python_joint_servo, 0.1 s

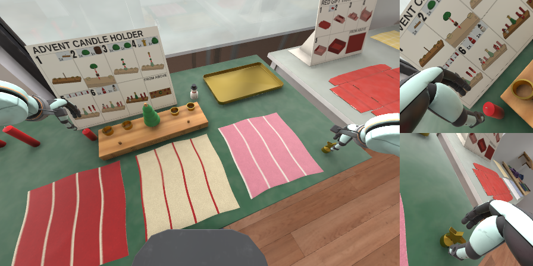R joints 6 90 -5 120 70 -85 109, 455 -469 56, 0 0 -100, 75 -66 0, 41, tips 13 12 105, 18 66 105, 4 66 106. L joints 25 90 -13 116 80 -77 78, 511 418 107, 0 0 -100, -96 -28 0, 43, tips 13 -12 105, 18 -67 106, 3 -67 105. Torso joints 157. Base. Head 0 42. Camera 198 0 497, 56 0 -83, 0 -100 0
right.servo_j([0.106, 1.576, -0.095, 2.098, 1.218, -1.479, 1.903])
right.gripper.move(0.041)
right.move_thumb(0.013, 0.012, 0.105)
right.move_index(0.018, 0.066, 0.105)
right.move_middle(0.004, 0.066, 0.106)
left.servo_j([0.433, 1.566, -0.220, 2.017, 1.395, -1.338, 1.366])
left.gripper.move(0.043)
left.move_thumb(0.013, -0.012, 0.105)
left.move_index(0.018, -0.067, 0.106)
left.move_middle(0.003, -0.067, 0.105)
torso.move(0.157)
base.move(0.000, 0.000, 0.000)
head.move(-0.001, 0.733)

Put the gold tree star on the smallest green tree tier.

right.servo_j([0.132, 1.532, -0.141, 2.085, 1.176, -1.489, 1.911])
left.move_thumb(0.013, -0.011, 0.105)
left.move_middle(0.004, -0.067, 0.105)
